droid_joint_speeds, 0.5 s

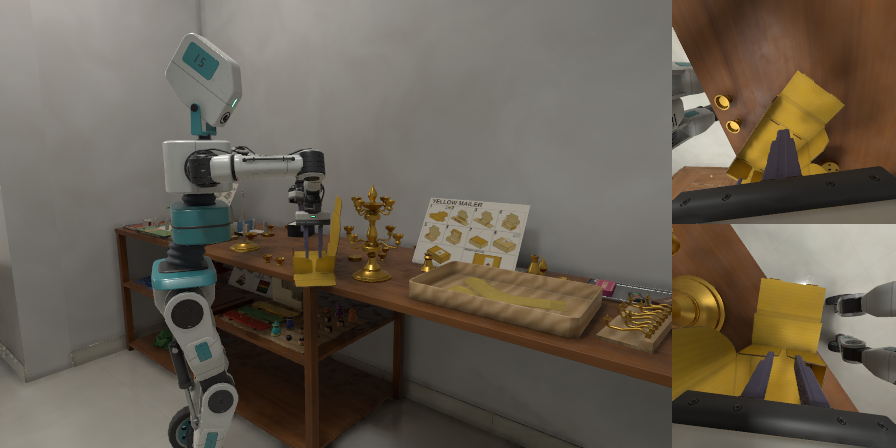R joints 93 16 -109 92 92 -72 1, 444 -40 80, 0 0 -100, -96 26 0, 38. L joints 98 52 -111 86 115 -69 -36, 495 251 126, -6 -33 -94, 88 43 -20, 0. Torso joints 397. Base. Camera -58 -1588 483, 35 92 -17, 93 -36 0

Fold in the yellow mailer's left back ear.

[0.00, 0.00, 0.00, 0.00, 0.00, 0.00, 0.00, 0.69, -0.19, -0.08, 0.12, -0.55, 0.29, -0.03, 0.12, 1.00, 0.000, 0.000, 0.000, 0.000]
